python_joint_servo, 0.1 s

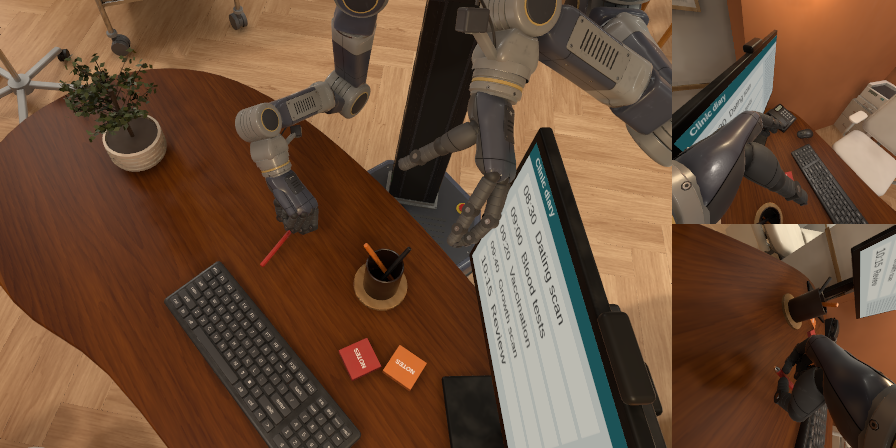R joints 86 6 -55 108 47 -91 -96, 418 -279 783, 39 -13 -91, 38 92 3, 0, tips 17 35 106, 19 56 107, 6 44 66, -9 40 59, -21 39 53. L joints 7 100 -60 85 -132 99 -61, 565 -53 1189, 38 -57 -73, -79 -61 7, 96, tips 15 12 123, 21 -106 124, 4 -106 125, -13 -107 122, -28 -104 102. Torso joints 526. Camera 923 -120 1696, -51 -7 -86, -18 98 3
right.servo_j([1.495, 0.106, -0.956, 1.882, 0.814, -1.589, -1.676])
right.gripper.move(0.000)
right.move_thumb(0.017, 0.035, 0.106)
right.move_index(0.019, 0.056, 0.107)
right.move_middle(0.006, 0.044, 0.066)
right.move_ring(-0.009, 0.040, 0.059)
right.move_little(-0.021, 0.039, 0.053)
left.servo_j([0.129, 1.749, -1.052, 1.478, -2.296, 1.722, -1.071])
left.gripper.move(0.096)
left.move_thumb(0.015, 0.012, 0.123)
left.move_index(0.021, -0.106, 0.124)
left.move_middle(0.004, -0.106, 0.125)
left.move_ring(-0.013, -0.107, 0.122)
left.move_little(-0.028, -0.104, 0.102)
torso.move(0.526)

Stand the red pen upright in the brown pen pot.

right.servo_j([1.475, 0.144, -0.952, 1.911, 0.841, -1.607, -1.620])
right.move_thumb(0.017, 0.037, 0.105)
right.move_index(0.019, 0.054, 0.107)
right.move_middle(0.006, 0.045, 0.064)
right.move_ring(-0.010, 0.042, 0.058)
right.move_little(-0.021, 0.040, 0.053)
